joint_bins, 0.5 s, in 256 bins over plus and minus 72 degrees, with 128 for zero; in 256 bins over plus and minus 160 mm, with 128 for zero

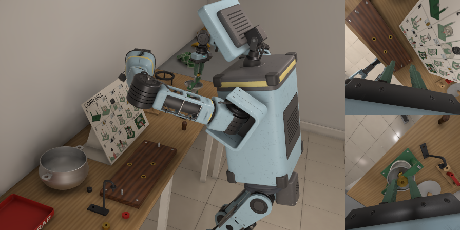R joints 111 69 -86 93 92 -96 -136, 477 -455 223, 0 1 -100, 34 94 1, 29. L joints 128 39 -99 102 -75 89 -69, 475 180 278, 1 0 -100, 76 -65 1, 39. Torso joints 470. Base. Camera -291 1449 1020, 38 -80 -47, -88 -47 10

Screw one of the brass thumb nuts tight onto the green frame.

130 123 125 91 126 129 108 1 129 128 128 128 128 129 128 92 126 128 128 128
